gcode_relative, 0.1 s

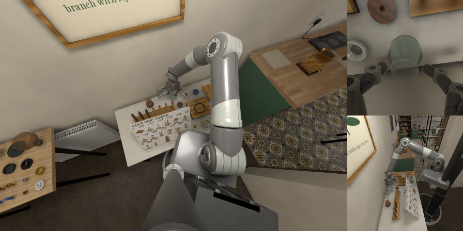R 544 346 97, 13 6 -99, -44 90 0, 67, tips 0 -46 176, 30 124 157, 0 44 178, -30 122 159. Base. Head 17 69. Camera -6 173 995, 35 10 -93, 29 -96 0

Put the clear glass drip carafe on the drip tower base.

G91 G1 X0.0 Y0.0 Z0.0 A0.0 B0.0 C0.0 S63.5
M100 (thumb) 0.0 4.5 -0.1
M100 (middle) 0.0 -3.9 0.2
